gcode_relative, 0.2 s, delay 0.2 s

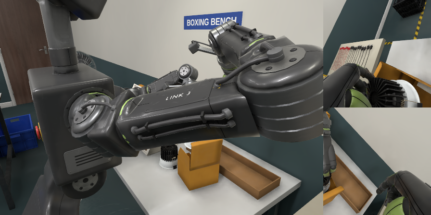R 441 -198 384, 0 1 -100, 97 26 0, 39, tips 15 10 124, 15 84 126, 6 44 74, -10 41 66, -22 39 60. L 451 -32 233, 20 -14 -97, 59 81 0, 49, tips 15 -3 125, 16 -91 126, 7 -45 62, -10 -42 56, -22 -42 51. Base. Camera -61 -613 613, 48 80 -36, 85 -53 -3

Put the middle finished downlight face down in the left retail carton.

T1 G91 G1 X0.0 Y0.0 Z0.0 A0.0 B0.0 C0.0 S38.6
T2 G91 G1 X1.4 Y-4.4 Z-24.6 A-0.4 B-0.6 C0.3 S34.2
